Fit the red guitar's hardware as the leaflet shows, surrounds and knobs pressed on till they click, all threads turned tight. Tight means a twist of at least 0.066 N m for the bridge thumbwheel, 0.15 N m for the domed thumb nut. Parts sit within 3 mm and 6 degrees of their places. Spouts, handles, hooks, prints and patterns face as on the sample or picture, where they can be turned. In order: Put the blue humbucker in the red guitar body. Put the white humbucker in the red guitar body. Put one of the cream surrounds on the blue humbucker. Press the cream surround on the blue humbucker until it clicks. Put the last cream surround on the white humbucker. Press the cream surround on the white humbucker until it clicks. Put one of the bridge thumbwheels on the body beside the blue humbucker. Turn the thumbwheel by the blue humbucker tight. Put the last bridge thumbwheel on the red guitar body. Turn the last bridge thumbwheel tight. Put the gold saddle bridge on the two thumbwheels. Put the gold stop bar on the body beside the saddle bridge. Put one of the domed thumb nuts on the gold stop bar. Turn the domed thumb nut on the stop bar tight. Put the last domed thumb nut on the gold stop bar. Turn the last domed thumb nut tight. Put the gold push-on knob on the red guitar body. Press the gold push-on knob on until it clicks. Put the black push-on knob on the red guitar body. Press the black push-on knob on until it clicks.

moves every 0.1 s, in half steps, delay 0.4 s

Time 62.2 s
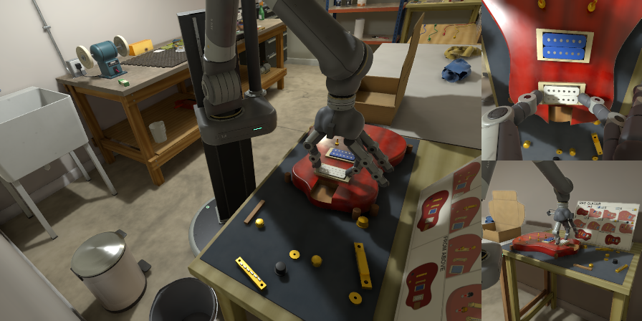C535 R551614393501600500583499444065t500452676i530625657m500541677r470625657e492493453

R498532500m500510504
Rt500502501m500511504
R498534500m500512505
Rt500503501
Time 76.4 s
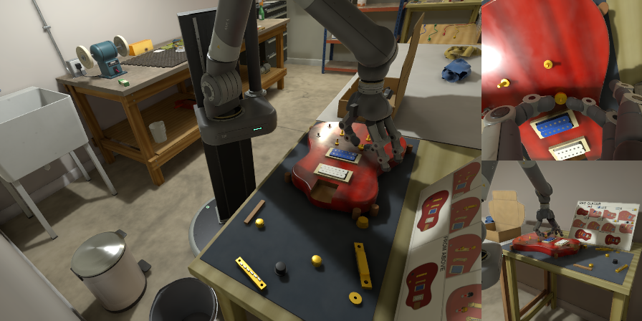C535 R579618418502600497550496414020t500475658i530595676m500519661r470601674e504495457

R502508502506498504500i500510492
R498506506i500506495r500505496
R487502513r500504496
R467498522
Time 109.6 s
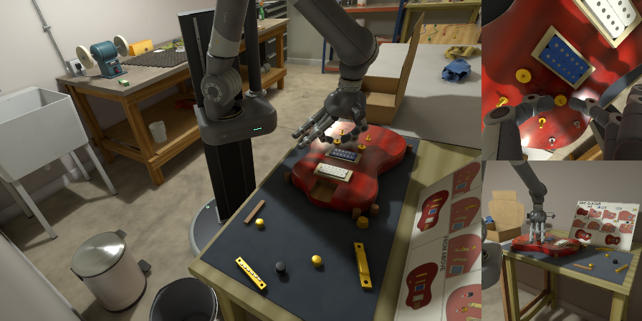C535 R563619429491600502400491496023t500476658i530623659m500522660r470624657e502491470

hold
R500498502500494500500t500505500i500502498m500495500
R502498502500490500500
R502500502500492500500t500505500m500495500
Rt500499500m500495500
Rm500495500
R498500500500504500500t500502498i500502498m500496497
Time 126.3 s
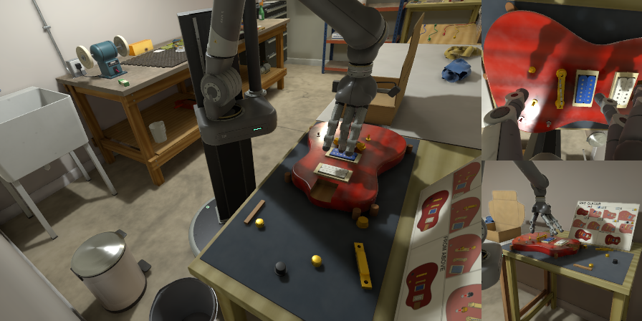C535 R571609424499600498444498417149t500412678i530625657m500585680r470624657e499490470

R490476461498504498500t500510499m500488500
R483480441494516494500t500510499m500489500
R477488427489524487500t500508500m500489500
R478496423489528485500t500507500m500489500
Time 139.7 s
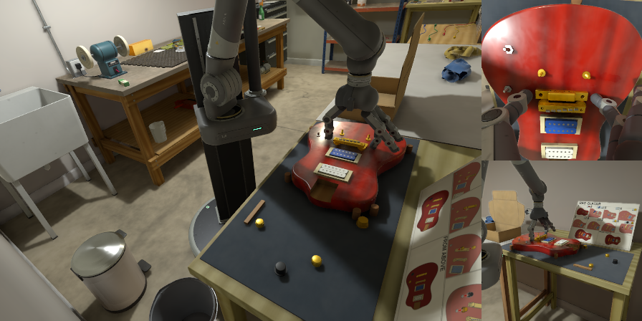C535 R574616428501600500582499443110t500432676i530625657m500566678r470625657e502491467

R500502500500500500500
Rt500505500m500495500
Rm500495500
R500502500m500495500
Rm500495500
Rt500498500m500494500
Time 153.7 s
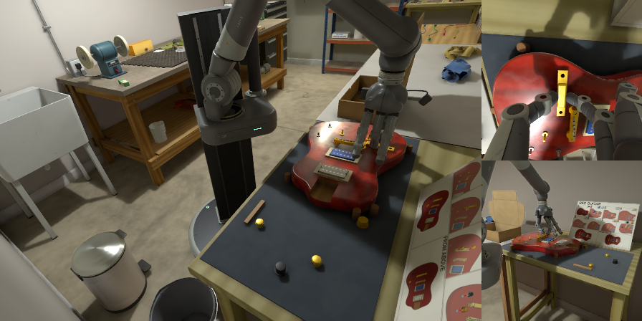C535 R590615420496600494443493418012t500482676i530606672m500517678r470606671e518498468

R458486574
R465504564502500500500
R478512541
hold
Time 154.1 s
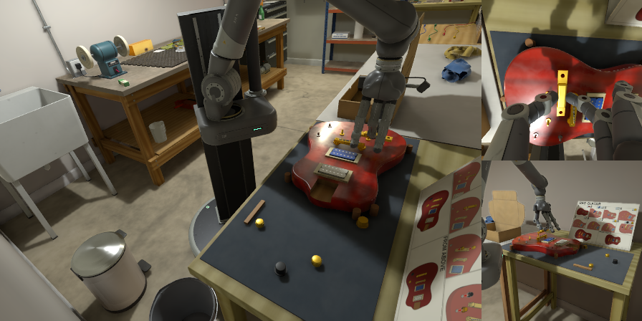C535 R585606430497600495443494418012t500482676i530603673m500517678r470598676e510493472

R498500502
hold
hold
hold
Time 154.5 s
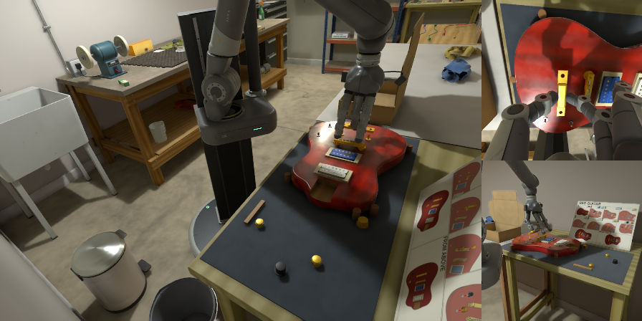C535 R581607437497600495443494418012t500482676i530603673m500517678r470598676e504491475

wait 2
R500502500
R498504500
R498506502498500500500
R500506502
R500506502498500502500
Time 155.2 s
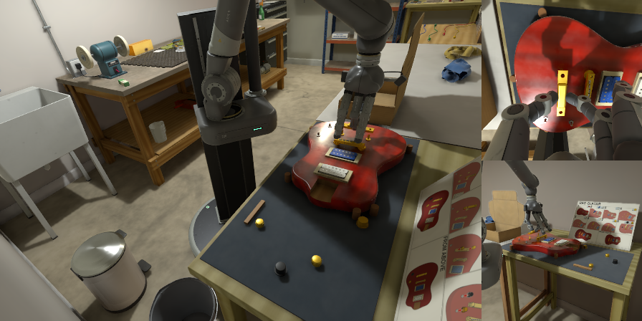C535 R581608437497600496443495418012t500482676i530603673m500517678r470598676e504491475

R500508500
R500510500
R498510500
R500510500
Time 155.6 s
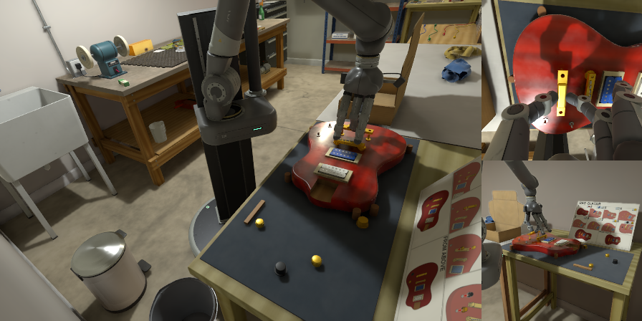C535 R581609437496600494443493418012t500482676i530603673m500517678r470598676e505491475

R500510500
R500510500
R500508500
R500508500
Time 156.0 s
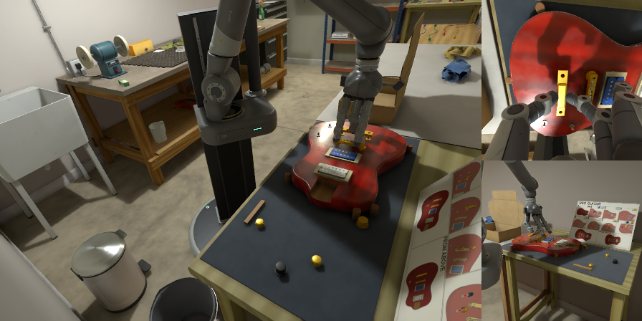C535 R581611437496600494443493418012t500482676i530603673m500517678r470598676e506492475

R498510500
R498508500
hold
R500500500
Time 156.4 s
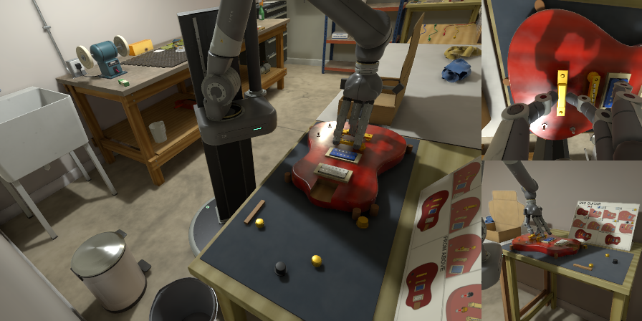C535 R581614437496600494443493418012t500482676i530603673m500517678r470598676e507492475

hold
hold
Rt500505499i500502499m500492498
R500498500t500499500i500501500m500499500
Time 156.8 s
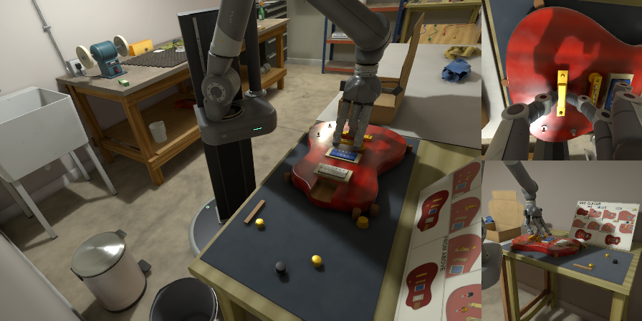C535 R581614437496600494443493418012t500482676i530603673m500517678r470598676e507492475

Rt500499500m500501500
Rt500497500m500503500
Rt500497499i500499501m500504499
Rt500495500i500506497m500504500r500508496
Ri500513491r500515491
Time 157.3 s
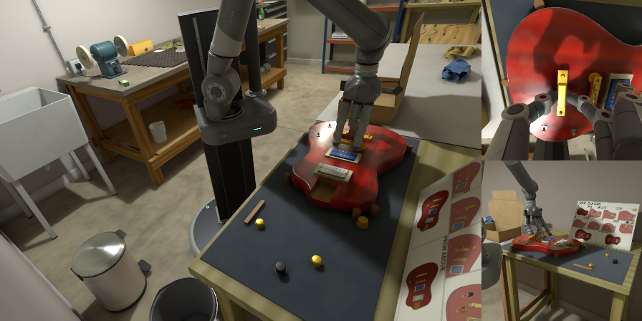C535 R581614437496600494443493418015t500480676i530603673m500519678r470598676e507492475

Ri500514490r500514491
R498496500t500498500i500508494r500511492
R498470500i500505496r500511491
R500448500i500506495r500511491
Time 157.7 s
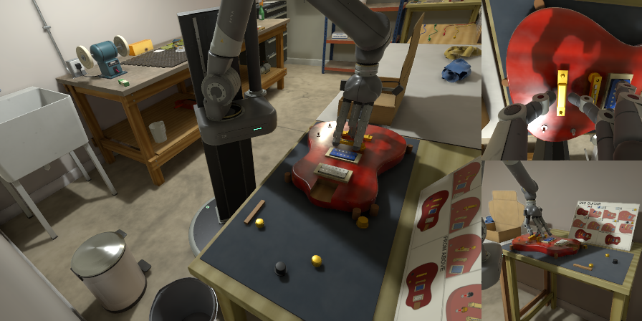C535 R581614437496600494443493418023t500476676i530609669m500523678r470605672e507492475

R500462500i500507494
R500488500
Ri500503497
Rr500501499
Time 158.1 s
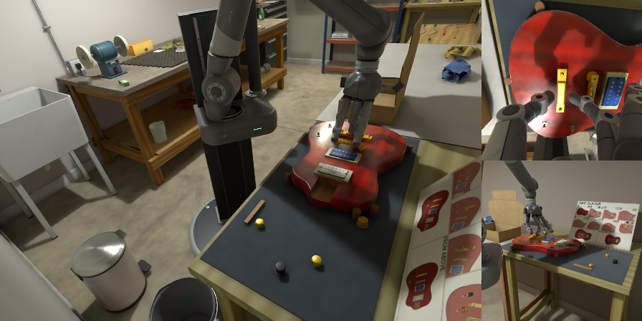C535 R581608437496600494443493418025t500474676i530619662m500523678r470620661e504491476

Rm500501500
Rt500490504i500503497m500510503
Rt500469507i500504496m500531506
Rt500448503m500548503
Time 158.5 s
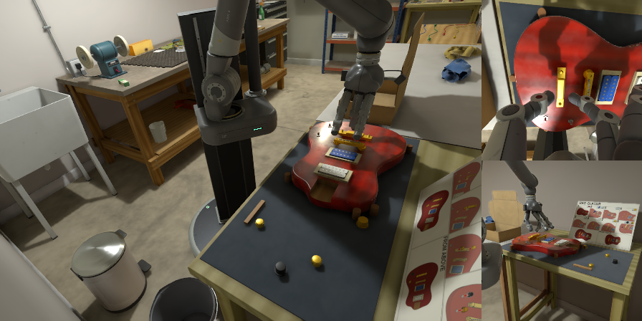C535 R581607437496600494443493418025t500474676i530622660m500523678r470624657e503491476

Rt500444496m500551497
Rt500461494i500505496m500538494
hold
Rt500491497i500502498
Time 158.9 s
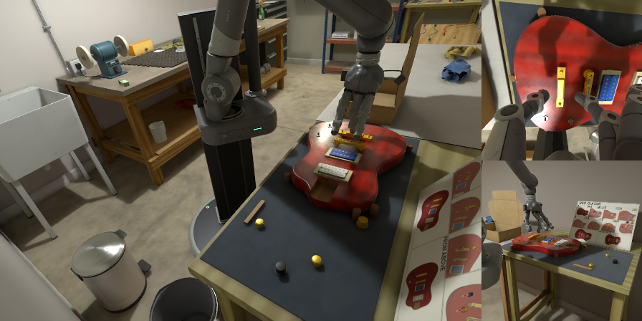C535 R581607437496600494443493418100t500438683i530622660m500562684r470624657e504491476

hold
R498500496t500502499m500496500
R485500473500498498500t500511499m500488500
R470498447498498496500
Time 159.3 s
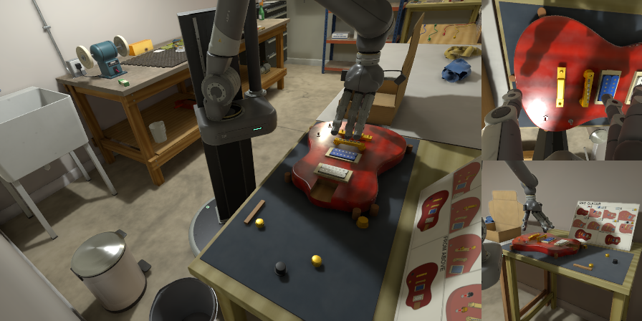C535 R581607437496600494443493418152t500409677i530625657m500590678r470624657e504491476

R457498426496500492500t500509499m500490499
R452500416493498488500t500507499m500490499
R450500414491498486500t500507500m500489500
R450498414491498486500t500507500m500488500
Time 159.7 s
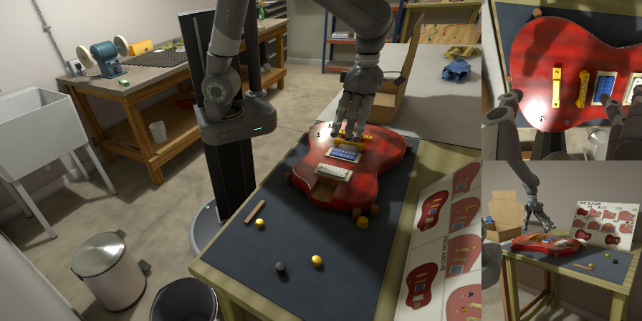C535 R576607429498600493444493418136t500419676i530625657m500578679r470624657e502490475

R450498414491498488500t500507500m500488500
R450500412490498490500t500507500m500488500
R450500412490498492500t500508500m500488500
R450500414492498494500t500508499m500488500
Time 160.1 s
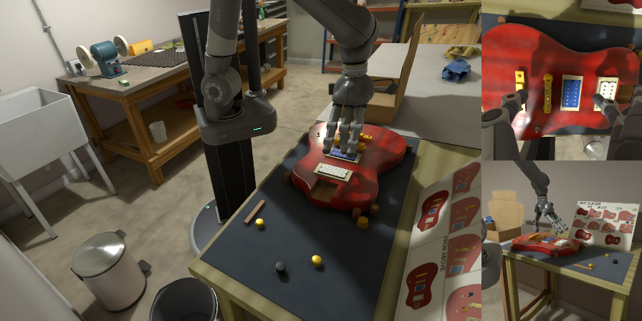C535 R567607412508599488445494417116t500426676i530625657m500566678r470624657e494489473

R452500414492498494500t500509500m500488495
R452500412492498496500t500509500m500488489
R452502414492500498500t500510500m500487483
R452500414492500498500t500510500m500489488
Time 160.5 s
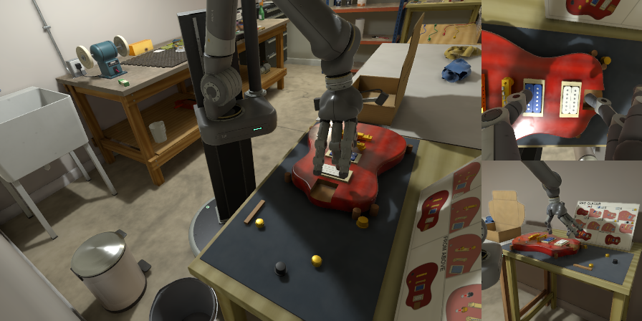C535 R556607392515597482446493416093t500434676i530625657m500551678r470624657e492489470

R452500414494498498500t500510499m500490493
R452500412494498500500t500511492m500496498
R452502412494500502500t500512487m500495499
R452502414494500504500t500512484
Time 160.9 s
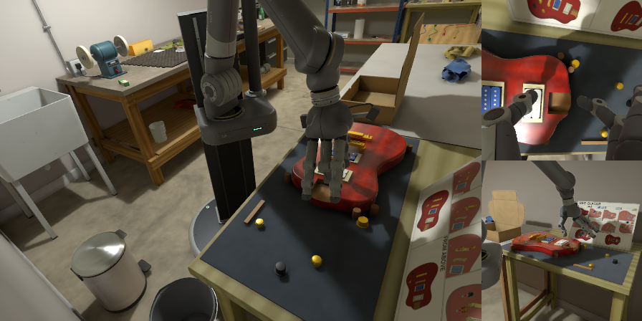C535 R544607370518596477447490416062t500446676i530625657m500532661r470624657e493490463

R452506414494500504500t500512488
R454516416494500504500t500509494e518526449
R461538428494500506500t500507498
R472558447496498508500t500495504m500498499
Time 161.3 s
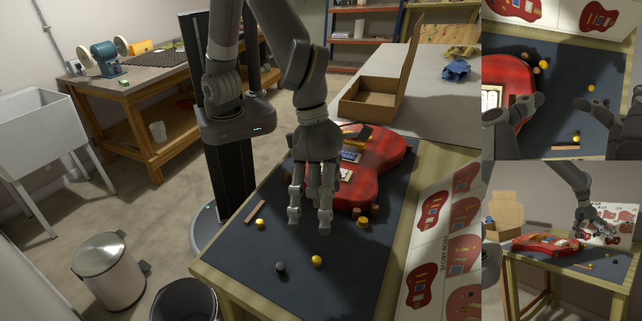C535 R534607353517595474448487416043t500461664i530625657m500527660r470624657e496494453

R485566471496500508500t500498503i500496504m500492497r500496504
R496562492496500506500t500503500i500500499m500500501r500501500
R502536502i500501499m500502501
Rr500501499
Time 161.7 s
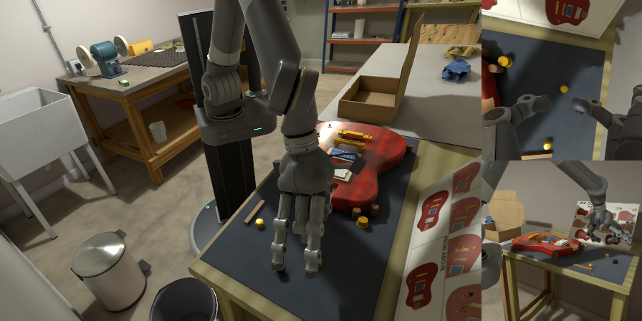C535 R526615337513595472449482416034t500469658i530625657m500526660r470624657e500500441

R500500502r500501499
hold
hold
hold
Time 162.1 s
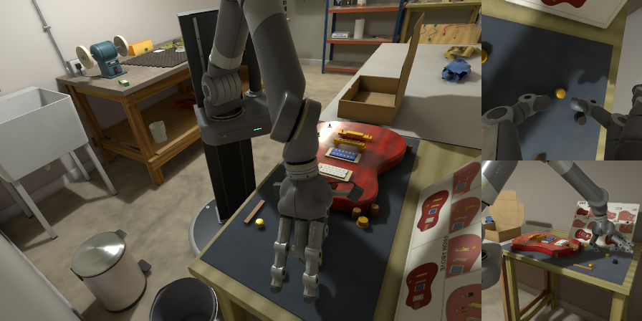C535 R525623335510595470450479416031t500471658i530625657m500525660r470624658e503503437

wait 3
R502512496516502505500
R502524492529502511500
R505530486535500514500
R502526490533500512500
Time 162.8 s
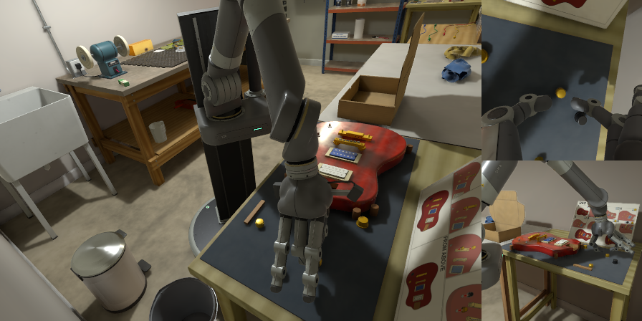C535 R525624336510595470450479416031t500471658i530625657m500526660r470623658e503503437

R500520494522500509500
R502516496512500505500
R502508498
hold
